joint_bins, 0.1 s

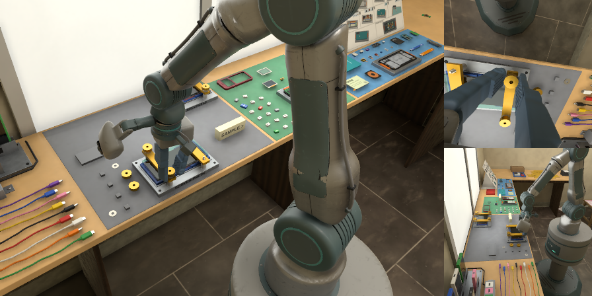R joints 11 10 131 6 38 16, 409 -56 59, 3 6 -100, 51 86 6, 24. Torso joints 38. Base. Camera 22 474 760, 30 -67 -68, -88 -47 6

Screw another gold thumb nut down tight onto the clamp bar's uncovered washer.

127 127 129 125 125 175 44 128 128 128 128
